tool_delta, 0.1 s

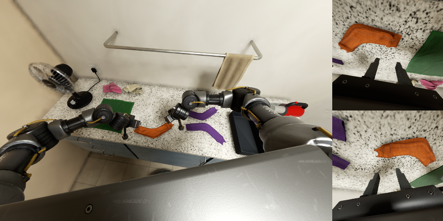R 23 665 399, -26 90 35, -80 0 -60, 45. L -204 666 363, 14 88 45, -95 0 30, 45. Base. Head -10 55. Camera 1039, 0 82 57, 100 0 0

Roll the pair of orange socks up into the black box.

R501499496497502506525 L502500504499501500509 B500500500
